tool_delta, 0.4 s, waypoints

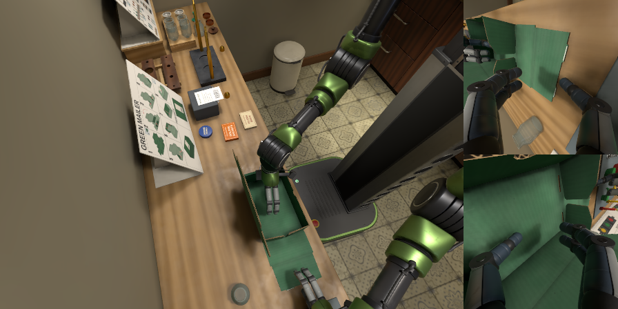R 103 797 231, 4 77 -64, 6 -64 -77, 59, tips 0 -39 145, 12 38 146, -12 37 146. L 182 795 -12, -23 70 67, 22 71 -67, 60, tips 0 39 146, 12 -38 147, -12 -38 147. Base. Camera 1619, -3 88 47, 100 4 0

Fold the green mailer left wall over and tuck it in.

R502491507499500500528t500472498i500500500m500500500 L500489520499500499501t500500500i500500500m500500500 B500500500
